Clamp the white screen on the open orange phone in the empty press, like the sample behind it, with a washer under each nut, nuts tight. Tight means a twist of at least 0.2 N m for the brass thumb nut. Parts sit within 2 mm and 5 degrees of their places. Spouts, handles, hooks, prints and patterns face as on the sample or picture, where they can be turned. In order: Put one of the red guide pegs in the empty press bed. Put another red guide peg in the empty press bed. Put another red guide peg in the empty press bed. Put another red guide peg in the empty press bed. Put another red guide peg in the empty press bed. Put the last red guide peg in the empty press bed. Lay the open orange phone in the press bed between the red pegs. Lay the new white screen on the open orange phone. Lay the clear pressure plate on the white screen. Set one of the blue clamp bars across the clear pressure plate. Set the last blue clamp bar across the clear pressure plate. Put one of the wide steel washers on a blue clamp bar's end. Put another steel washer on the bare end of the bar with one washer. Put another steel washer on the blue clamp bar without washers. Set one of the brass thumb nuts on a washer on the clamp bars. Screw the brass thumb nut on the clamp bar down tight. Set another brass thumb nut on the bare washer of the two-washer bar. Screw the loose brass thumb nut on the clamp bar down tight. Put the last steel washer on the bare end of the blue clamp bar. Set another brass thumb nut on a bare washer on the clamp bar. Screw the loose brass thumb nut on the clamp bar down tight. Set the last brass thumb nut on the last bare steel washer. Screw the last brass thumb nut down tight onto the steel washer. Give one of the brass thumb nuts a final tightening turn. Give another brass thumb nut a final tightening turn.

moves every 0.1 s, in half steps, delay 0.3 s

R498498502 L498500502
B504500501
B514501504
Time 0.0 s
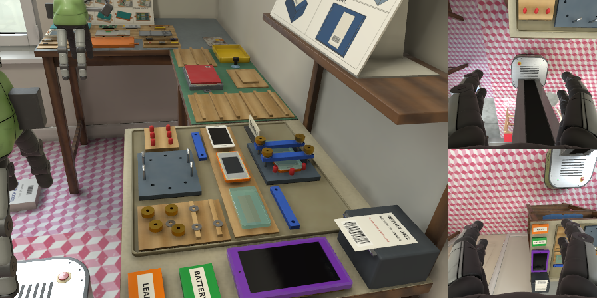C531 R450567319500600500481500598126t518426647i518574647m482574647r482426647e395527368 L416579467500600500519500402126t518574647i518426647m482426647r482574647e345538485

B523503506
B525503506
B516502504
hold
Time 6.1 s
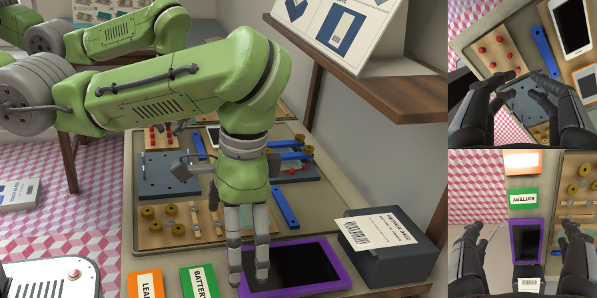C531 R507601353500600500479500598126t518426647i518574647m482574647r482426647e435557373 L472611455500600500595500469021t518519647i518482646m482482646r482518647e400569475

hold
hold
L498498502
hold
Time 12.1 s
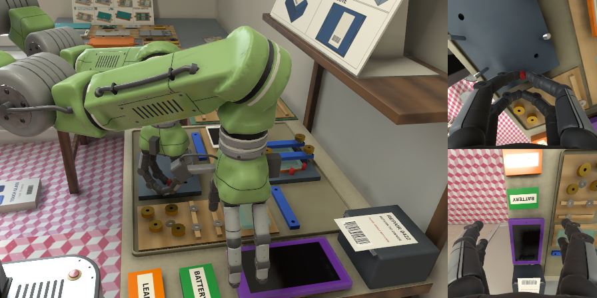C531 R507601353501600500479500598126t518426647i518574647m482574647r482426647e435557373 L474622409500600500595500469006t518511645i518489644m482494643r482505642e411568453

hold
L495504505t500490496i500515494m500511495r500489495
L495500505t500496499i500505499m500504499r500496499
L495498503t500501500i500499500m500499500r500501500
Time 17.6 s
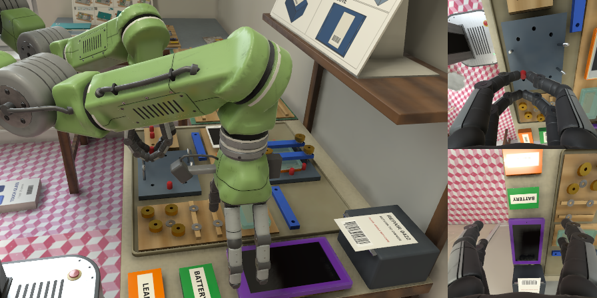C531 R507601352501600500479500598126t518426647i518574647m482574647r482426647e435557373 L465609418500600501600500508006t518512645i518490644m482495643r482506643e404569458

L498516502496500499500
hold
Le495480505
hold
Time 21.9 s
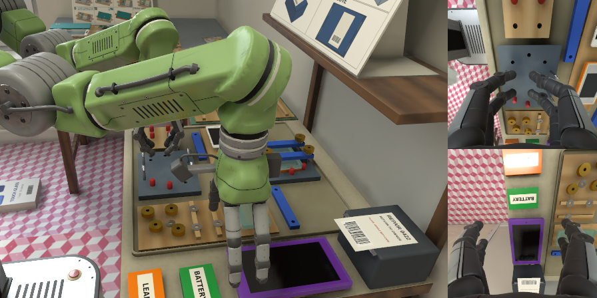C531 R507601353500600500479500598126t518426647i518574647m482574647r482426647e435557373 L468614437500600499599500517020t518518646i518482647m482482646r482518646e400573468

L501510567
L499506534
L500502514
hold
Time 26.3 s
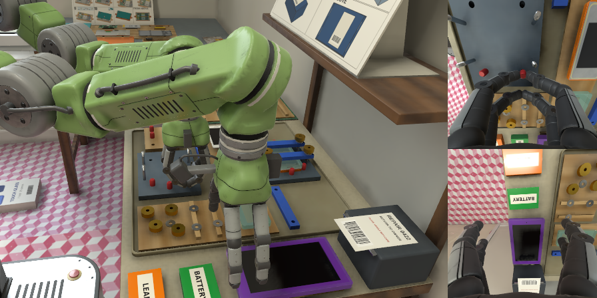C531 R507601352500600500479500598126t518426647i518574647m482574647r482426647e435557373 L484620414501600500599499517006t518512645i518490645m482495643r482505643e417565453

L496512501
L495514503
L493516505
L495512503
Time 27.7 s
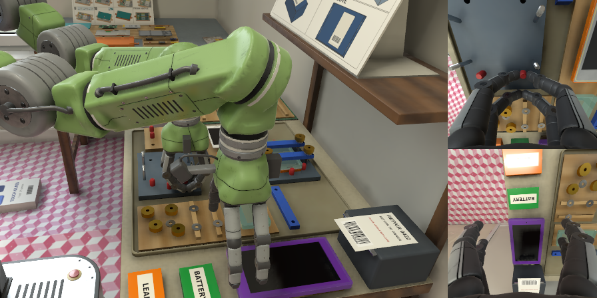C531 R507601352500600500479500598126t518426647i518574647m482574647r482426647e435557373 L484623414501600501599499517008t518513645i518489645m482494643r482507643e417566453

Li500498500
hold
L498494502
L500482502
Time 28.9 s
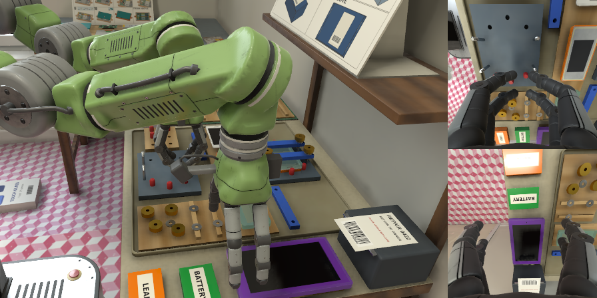C531 R507601352500600500479500598126t518426647i518574647m482574647r482426647e435557373 L480611421501600500599499517018t518517646i518483646m482485646r482516646e414566456

L443520605
L444520603
L446520598
L458516575
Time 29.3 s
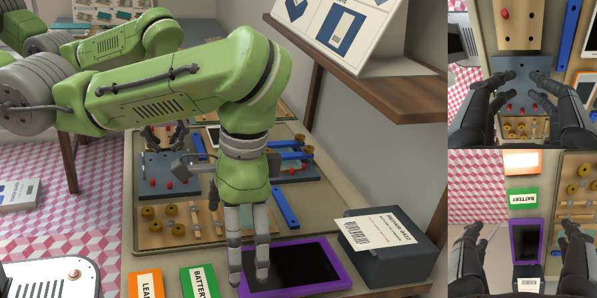C531 R507601353500600500479500598126t518426647i518574647m482574647r482426647e435557373 L469615442501600500599499517020t518518647i518482647m482482646r482518646e401574469

L473510547
L487504522
hold
hold
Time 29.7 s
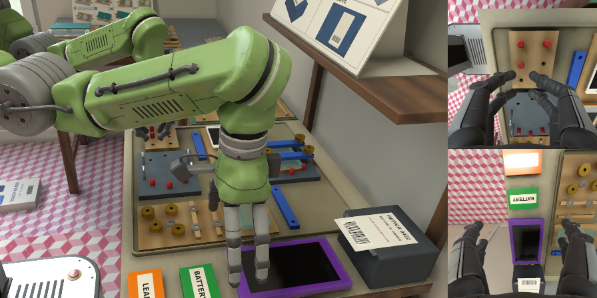C531 R507601353501600500479500598126t518426647i518574647m482574647r482426647e435557373 L459618460501600500599499517020t518518647i518482647m482482646r482518646e387579479

L498500502
L498500502
L498508502
L498514502500500502500t500497500i500503500m500502500r500498500
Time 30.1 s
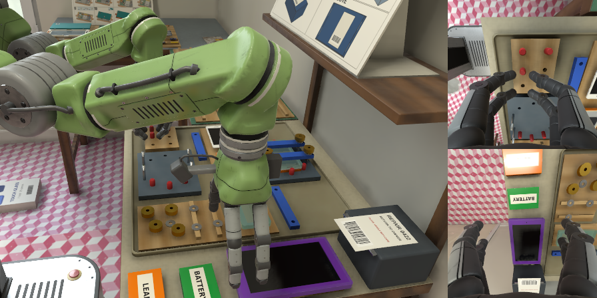C531 R507601352500600500479500598126t518426647i518574647m482574647r482426647e435557373 L458618461501600500599499517020t518518647i518482647m482482646r482518646e386579479

L500516502t500498499i500503499
L500514502t500493498i500511497m500510497r500490497
Lt500498500i500503500m500503500r500497500
L498502502t500495499i500507498m500507498r500493498
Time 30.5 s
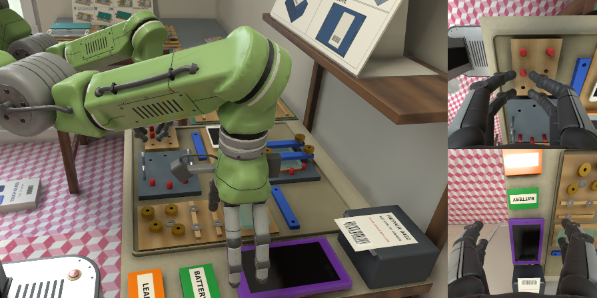C531 R507601353501600500479500598126t518426647i518574647m482574647r482426647e435557373 L458620461500600500599500517018t518517647i518483647m482483646r482517646e387579479

Lt500490496i500514494m500512495r500487495
Lt500485493i500521489m500519490r500481490
Li500519490m500515492r500485492
Lt500485493i500520490m500515493r500486493
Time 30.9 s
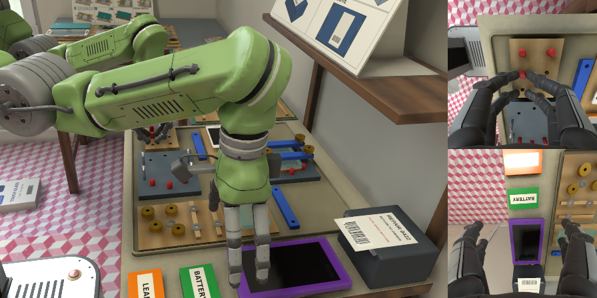C531 R507601352501600500479500598126t518426647i518574647m482574647r482426647e435557373 L459622461500600500599500517008t518513646i518488645m482490645r482511645e387580479

Li500520491
hold
hold
L498478502
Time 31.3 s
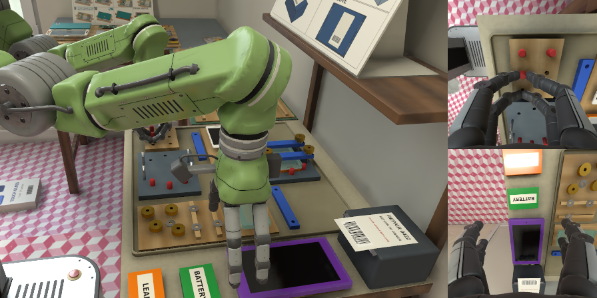C531 R507601352500600500479500598126t518426647i518574647m482574647r482426647e435557373 L459622461500600500599500517006t518512645i518489644m482495642r482505642e387580479

L498460498
L501460478498494500500
Re502502500 L504476456500486500500e516478486
L509486433500478500500e528484475
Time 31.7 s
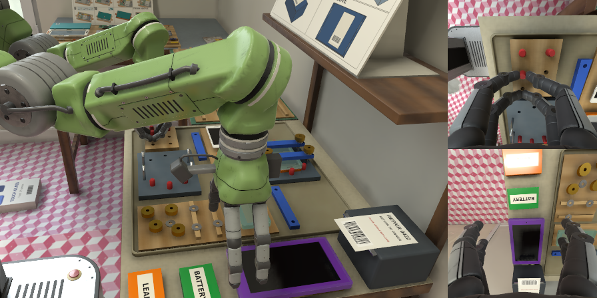C531 R507601353500600500479500598126t518426647i518574647m482574647r482426647e435557373 L459618461500600500599500517006t518511645i518489645m482495643r482506643e387578479

L514492415500472500500e533486468
L512500411500472500500e533492464
L511506419498474498500e527494465
L506520444498482498500
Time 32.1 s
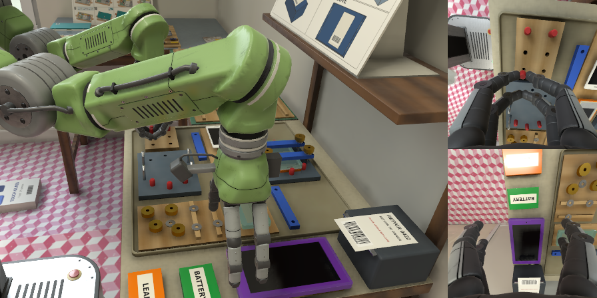C531 R507601353501600500479500598126t518426647i518574647m482574647r482426647e435557373 L460615450500600500596500528006t518511645i518489645m482495643r482506643e390575476

L502528472
L499522494498498500500
hold
hold
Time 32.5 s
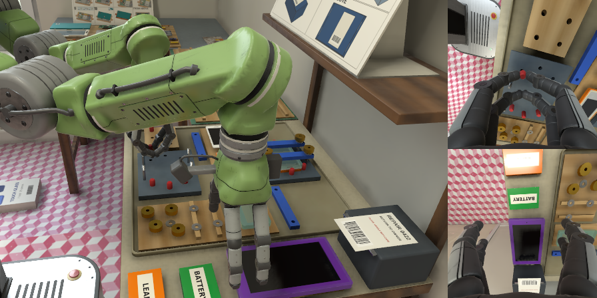C531 R507601352501600500479500598126t518426647i518574647m482574647r482426647e435558373 L463618436500600501590500543006t518511645i518489645m482495643r482506643e396574469

L498500502
hold
L498500500
L498502502
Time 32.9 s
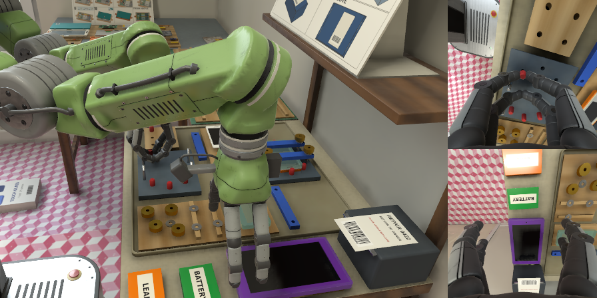C531 R507601353500600500479500598126t518426647i518574647m482574647r482426647e435558373 L463620435500600500590500543006t518511645i518489645m482495643r482506643e396576469

L498508502
L498512502
L498514502
L495516503
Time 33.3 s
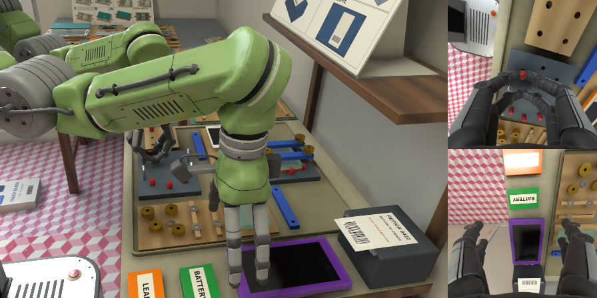C531 R507601352500600500479500598126t518426647i518574647m482574647r482426647e435558373 L463620435500600500590500543006t518511645i518489645m482495643r482506643e396576469

L494518503
L494516503
hold
hold
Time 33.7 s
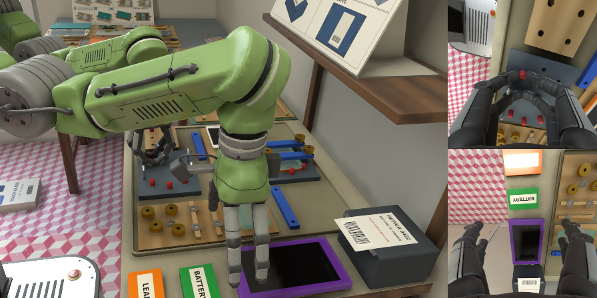C531 R507601352501600500479500598126t518426647i518574647m482574647r482426647e435558373 L463623435500600500590500543006t518511645i518489645m482495643r482506643e395577469

L495506503t500493497i500511496m500507497r500492497
L495502503t500499500i500501500m500501500r500499500
L495498503t500501500i500499500m500499500r500501500
L495496503t500501500i500498500m500499500r500501500
Lt500502500i500498500m500498500r500502500
Li500498500m500498500r500502500
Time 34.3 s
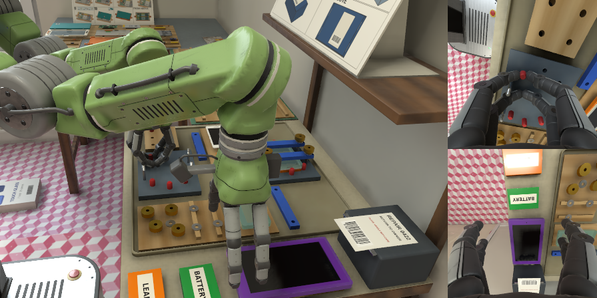C531 R507601352500600500479500598126t518426647i518574647m482574647r482426647e435558373 L463623435500600500590500543008t518513646i518488645m482494644r482507644e395577469

Lt500502500
hold
L498496500i500498500m500494501r500505501
L498478502t500502500i500497501m500492502r500507502
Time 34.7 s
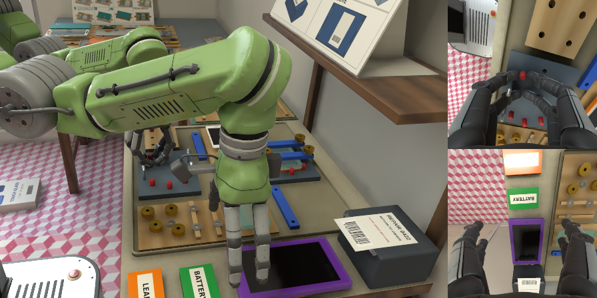C531 R507601353501600500479500598126t518426647i518574647m482574647r482426647e435558373 L462623436500600500590500543013t518515646i518486645m482492643r482509644e395577469

L499460506i500497501m500492502r500507502
L503462525t500502501m500495502r500505502
L506474545i500498501
L508484572m500498501r500502501
L512490592
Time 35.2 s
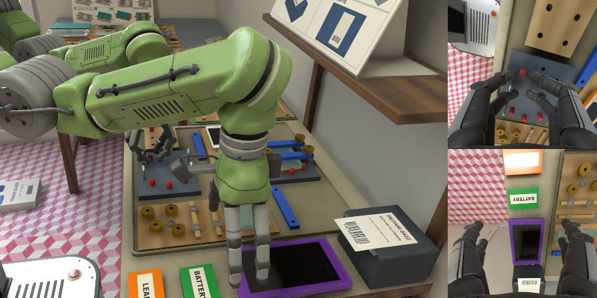C531 R507601352500600500479500598126t518426647i518574647m482574647r482426647e435558373 L462619436500600500590500543017t518517646i518483646m482485645r482515645e395576469

L514490603
L516490603
L515496597
L511506584
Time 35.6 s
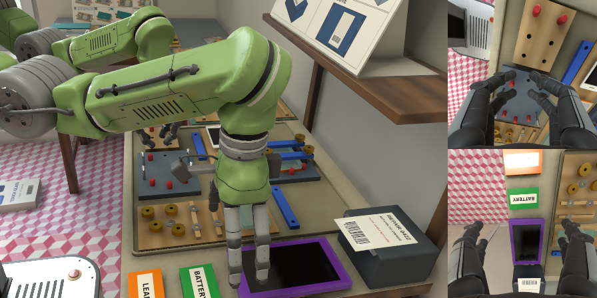C531 R507601352500600500479500598126t518426647i518574647m482574647r482426647e435558373 L464615449500600500590500543020t518518647i518482647m482482646r482518646e394574474

L506520557
L504530531
L501522510
hold
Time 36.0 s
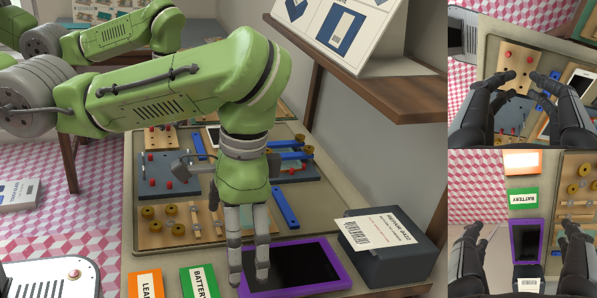C531 R507601353500600500479500598126t518426647i518574647m482574647r482426647e435558373 L468614468500600499590500543020t518518647i518482647m482482646r482518647e394573480

hold
hold
L498506500500498498500
L498514500t500497500i500503500m500503500r500497500
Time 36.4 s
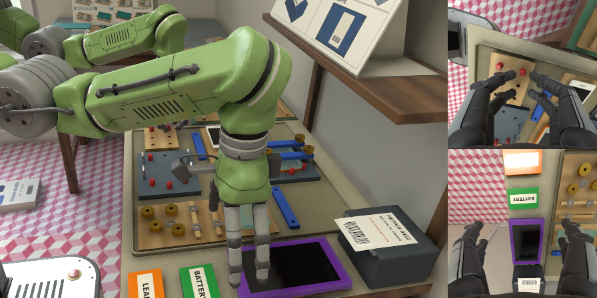C531 R507601352500600500479500598126t518426647i518574647m482574647r482426647e435558373 L469619472500600500590500543020t518518647i518482647m482482646r482518647e394575481

L498516500t500498499i500504499m500503499r500497499
L498514502t500492497i500512496m500511496r500489496
L500508502t500499500i500501500m500501500r500499500
Lt500495499i500507498m500507498r500493498
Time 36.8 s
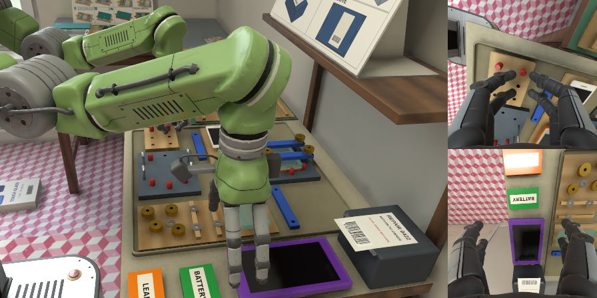C531 R507601353500600500479500598126t518426647i518574647m482574647r482426647e435558373 L469621472501600500590500544018t518517647i518483647m482483647r482517647e394576481

L498500502t500490497i500514494m500513495r500487495
Lt500485493i500522489m500521490r500479490
Lm500516492r500484492
Lt500485494i500521490m500515493r500485493
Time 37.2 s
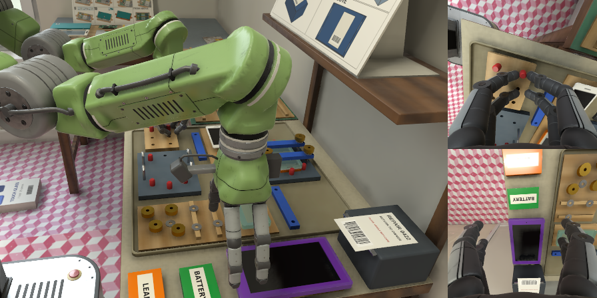C531 R507601352500600500479500598126t518426647i518574647m482574647r482426647e435558373 L469622472500600500590500544010t518514646i518487646m482488645r482512645e394577481

hold
hold
hold
hold
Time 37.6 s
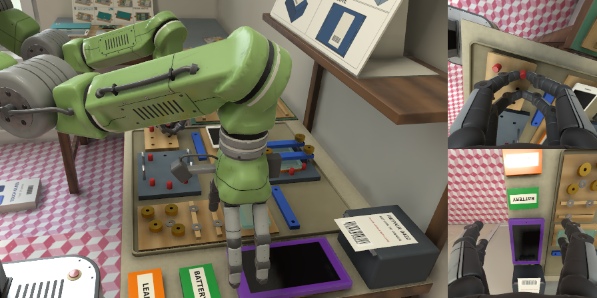C531 R507601352500600500479500598126t518426647i518574647m482574647r482426647e435558373 L469622472501600500590499544006t518512645i518490645m482494643r482505643e393577481

L498480502
L498462500
L499452494500502500500
L500458484500508500500
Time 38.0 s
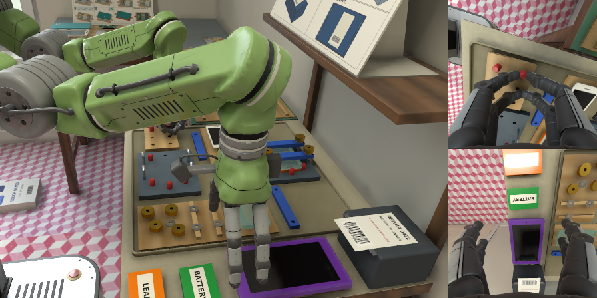C531 R507601352500600500479500598126t518426647i518574647m482574647r482426647e435558373 L469622472501600500590500544006t518511646i518489645m482495643r482505643e393577481

L510472455500520500500
L520492426500532500500
L527502405500540500500
L528504397500542500500
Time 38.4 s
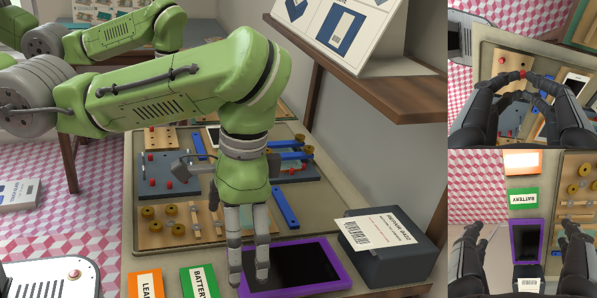C531 R507601353501600500479500598126t518426647i518574647m482574647r482426647e435558373 L470613468501600500593499538006t518511646i518489645m482495643r482505643e396572480

L526506399500542500500
L523512408500540500500
L515526437498528500500
L507536467498514498500
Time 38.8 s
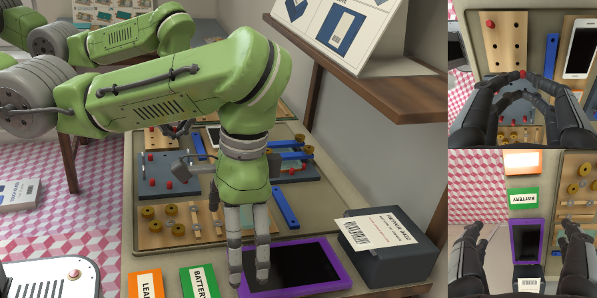C531 R507601352500600500479500598126t518426647i518574647m482574647r482426647e435558373 L475614450500600501599500514006t518511646i518489645m482495643r482505643e402570474

L499528490498506498500
hold
hold
hold
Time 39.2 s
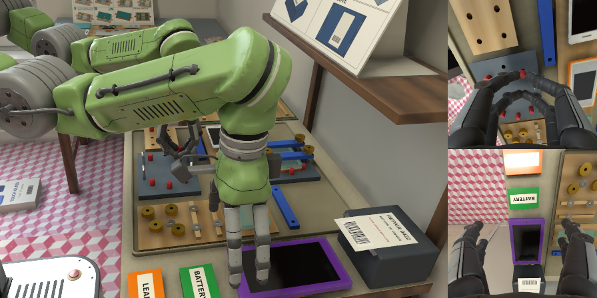C531 R507601352501600500479500598126t518426647i518574647m482574647r482426647e435558373 L478620438500600501600500496006t518511646i518489645m482495643r482505643e408569467

L500500500
L500502500
L498506502
L495510503
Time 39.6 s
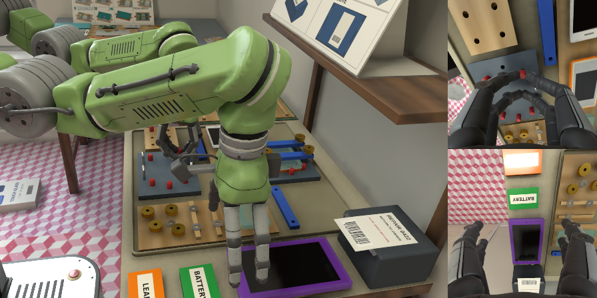C531 R507601352500600500479500598126t518426647i518574647m482574647r482426647e435558373 L478620438500600501600500496006t518511646i518489645m482495643r482505643e407570467

L495514503
L496516501
L496516501
L494514503
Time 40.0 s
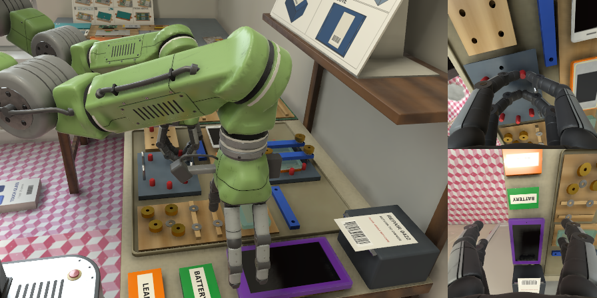C531 R507601352500600500479500598126t518426647i518574647m482574647r482426647e435558373 L478621438500600501600500496006t518511646i518489645m482495643r482505643e407571467

hold
hold
hold
L495506503t500492497i500511496m500508497r500492497
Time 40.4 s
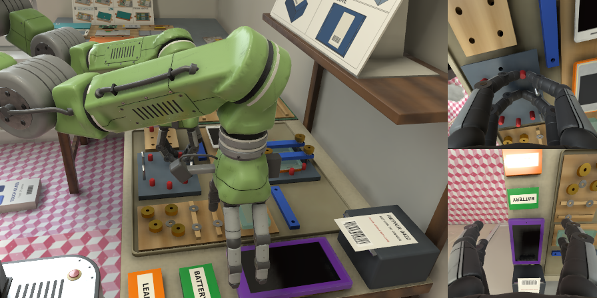C531 R507601352501600500479500598126t518426647i518574647m482574647r482426647e435558373 L478623438501600501600499496005t518511646i518489645m482495643r482505643e407572467

L495502503t500499500i500501500m500501500r500499500
L495498503t500501500i500499500m500499500r500501500
L495496503t500501500i500499500m500499500r500501500
Lt500502499i500498499m500498499r500502499
Lt500502500i500497500m500498500r500502500
Lt500503499i500497500m500497500r500503500
Li500498500
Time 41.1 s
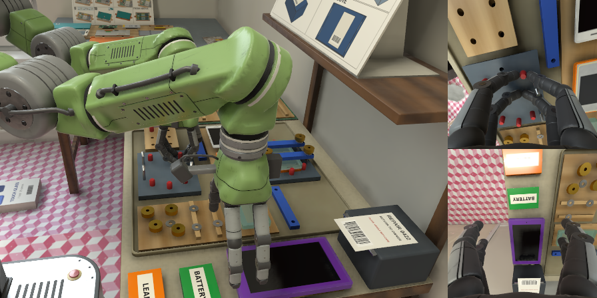C531 R507601352500600500479500598126t518426647i518574647m482574647r482426647e435558373 L478623439500600501600500496010t518514646i518488645m482492644r482507644e407572467

L498494500t500501500m500496501r500504501
L498478500t500501501i500498501m500494502r500506502
L495462503i500497501m500494502r500506502
L485464518m500495502r500505502
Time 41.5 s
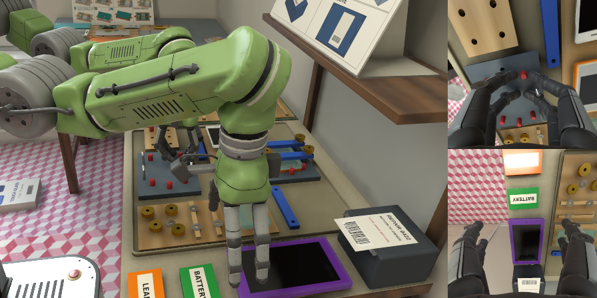C531 R507601353501600500479500598126t518426647i518574647m482574647r482426647e435558373 L477623439500600501600500496016t518517645i518485645m482490644r482510644e406572467

L473478537t501501500i500498501r500504501
L458490559m500498501
L447494576
L440498583m500499500
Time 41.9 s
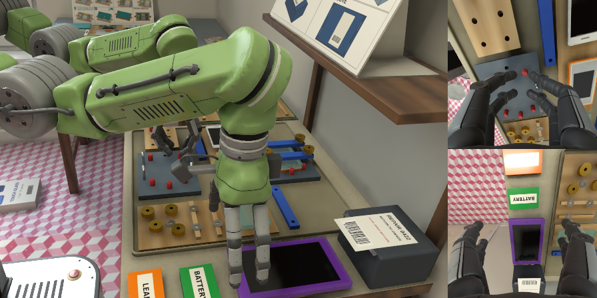C531 R507601352500600500479500598126t518426647i518574647m482574647r482426647e435558373 L475616442501600500600499496019t518518646i518482646m482483646r482517646e404570469

L440498585m500499500
L441500581
L448504574
L460514553500498502500
